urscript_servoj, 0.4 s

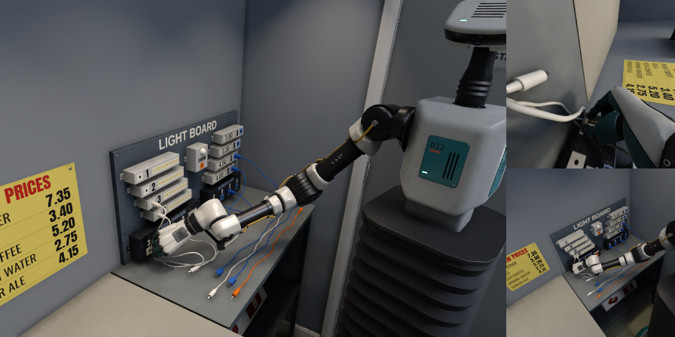R joints 5 36 68 5 -22 -26, 483 -613 45, 26 -73 -64, 94 33 1, 0, tips 16 36 125, 16 56 126, 7 45 62, -10 43 56, -22 42 51. Torso joints 457. Base. Camera 900 193 701, -66 -65 -38, -71 70 6
servoj([0.0900, 0.6359, 1.1911, 0.0884, -0.3810, -0.4577])
rq_move(255)
set_thumb([0.016, 0.036, 0.125])
set_index([0.016, 0.056, 0.126])
set_middle([0.007, 0.045, 0.062])
set_ring([-0.010, 0.043, 0.056])
set_little([-0.022, 0.042, 0.051])
set_torso([0.457])
set_base([0.000, 0.000, 0.0000])

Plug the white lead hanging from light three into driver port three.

servoj([0.0757, 0.6325, 1.2091, 0.0562, -0.3876, -0.4289])
set_thumb([0.018, 0.065, 0.112])
set_index([0.021, 0.028, 0.112])
set_ring([-0.010, 0.044, 0.055])
set_little([-0.021, 0.042, 0.051])
set_base([0.000, 0.000, -0.0002])
